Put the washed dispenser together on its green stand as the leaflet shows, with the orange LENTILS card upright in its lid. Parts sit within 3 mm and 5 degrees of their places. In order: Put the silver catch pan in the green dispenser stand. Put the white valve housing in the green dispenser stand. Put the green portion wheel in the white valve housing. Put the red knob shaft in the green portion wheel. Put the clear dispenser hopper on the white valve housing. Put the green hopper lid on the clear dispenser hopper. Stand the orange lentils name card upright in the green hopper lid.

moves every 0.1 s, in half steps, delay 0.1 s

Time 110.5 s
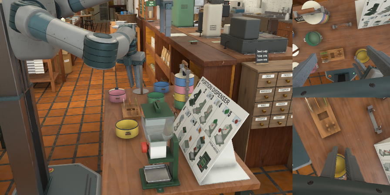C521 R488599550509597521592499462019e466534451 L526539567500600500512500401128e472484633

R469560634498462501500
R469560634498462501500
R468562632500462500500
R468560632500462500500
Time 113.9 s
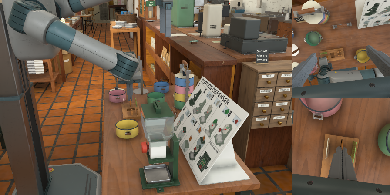C521 R478637602498598521599500513001e479561504 L526539567500600500512500401128e472484632

R515400419
R515396406
R516394401
R517394401
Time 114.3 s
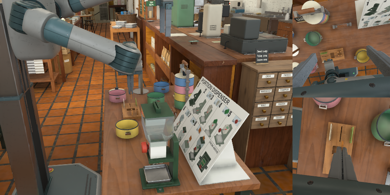C521 R481621589498598521599499513001e481550492 L526539567500600500512500401128e472484632

R517392401
R517394401
R517394399
R518396396
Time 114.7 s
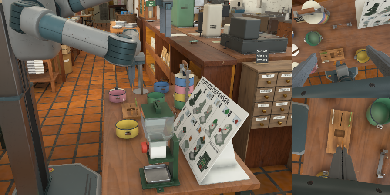C521 R484604572498598521599499513001e479538476 L526539567500600500512500401128e472484632

R520398395e463426405
R520402391
R521408388
R520416382
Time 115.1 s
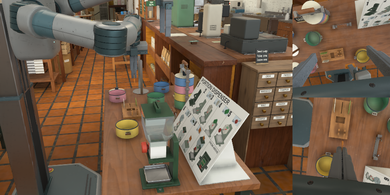C521 R488587554498598521599499513001e473526459 L526539567500600500512500401128e472484632

R520424377
R523432374
R524442370
R525454367
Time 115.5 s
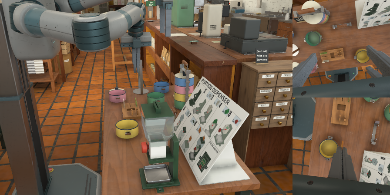C521 R492575533498598521599500513001e462519443 L526539567500600500512500401128e472484633

R525466362e421482430
R524476361e422484436
R525486358
R525492358
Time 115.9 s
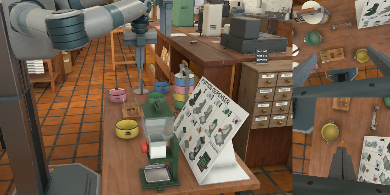C521 R497570510497598521599500513001e448515431 L526539567500600500512500401128e472484633

R527492357
R527492357
R527490357
R525486358
